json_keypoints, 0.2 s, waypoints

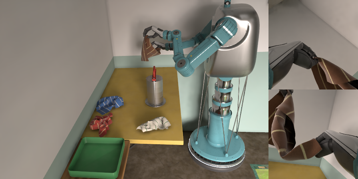R 585 -64 254, 73 42 -55, 66 -22 71, 0, tips 15 42 123, 22 52 125, 5 53 124. L 560 75 420, 85 -7 -51, -51 4 -86, 0, tips 16 -42 122, 21 -56 124, 4 -57 124. Base. Camera 118 1585 865, 31 -82 -48, -95 -31 -8
{"right": {"points": [497.5, -114.5, 319.8, 578.0, -62.0, 247.1, 591.2, -66.4, 261.4], "thumb": [14.9, 42.5, 122.7], "index": [21.5, 52.3, 125.0], "middle": [4.7, 52.6, 124.2]}, "left": {"points": [457.6, 83.7, 482.0, 555.1, 75.5, 411.8, 565.3, 74.6, 429.0], "thumb": [16.2, -41.9, 122.0], "index": [21.1, -56.2, 124.4], "middle": [4.3, -56.7, 124.4]}, "base": [0.0, 0.0, 0.000]}

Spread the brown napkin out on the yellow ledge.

{"right": {"points": [497.2, -114.6, 319.2, 577.7, -62.2, 246.6, 591.0, -66.6, 260.9], "thumb": [17.1, 53.3, 118.6], "index": [20.5, 44.3, 121.8], "middle": [4.0, 50.6, 122.8]}, "left": {"points": [457.4, 76.9, 488.1, 555.3, 71.3, 418.3, 565.6, 70.8, 435.6], "thumb": [16.2, -47.0, 120.5], "index": [20.7, -51.0, 122.3], "middle": [4.5, -55.1, 123.5]}, "base": [0.2, 0.0, 0.000]}
